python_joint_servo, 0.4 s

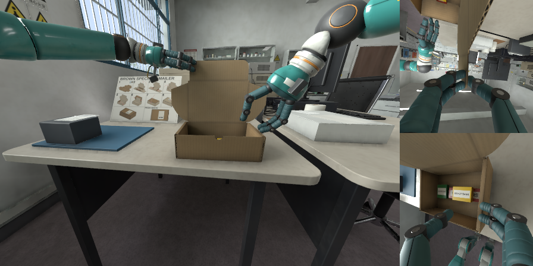R joints 106 71 -78 104 -80 50 -42, 559 -96 103, 19 50 -84, 16 -86 -48, 47, tips 0 -33 146, 12 33 147, -12 30 145. L joints 93 58 -47 62 -34 60 24, 685 101 263, 19 -96 -22, 97 21 -10, 0, tips 0 7 145, 12 -8 147, -12 -8 146. Torso joints 372. Base. Head 7 18. Camera 184 11 188, 94 11 -31, 12 -99 0
right.servo_j([1.842, 1.231, -1.360, 1.823, -1.389, 0.872, -0.734])
right.gripper.move(0.047)
right.move_thumb(0.000, -0.033, 0.146)
right.move_index(0.012, 0.033, 0.147)
right.move_middle(-0.012, 0.030, 0.145)
left.servo_j([1.626, 1.005, -0.824, 1.086, -0.598, 1.048, 0.411])
left.gripper.move(0.000)
left.move_thumb(0.000, 0.007, 0.145)
left.move_index(0.012, -0.008, 0.147)
left.move_middle(-0.012, -0.008, 0.146)
torso.move(0.372)
base.move(0.000, 0.000, 0.000)
head.move(0.119, 0.320)

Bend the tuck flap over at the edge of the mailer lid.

right.servo_j([1.816, 1.226, -1.369, 1.813, -1.394, 0.852, -0.754])
right.gripper.move(0.067)
right.move_index(0.012, 0.032, 0.147)
right.move_middle(-0.012, 0.068, 0.145)
left.servo_j([1.491, 1.001, -0.670, 1.211, -0.662, 0.964, -0.066])
left.move_thumb(0.000, -0.015, 0.132)
left.move_index(0.012, 0.011, 0.137)
left.move_middle(-0.012, 0.007, 0.139)
base.move(0.000, 0.000, -0.001)
head.move(0.118, 0.318)
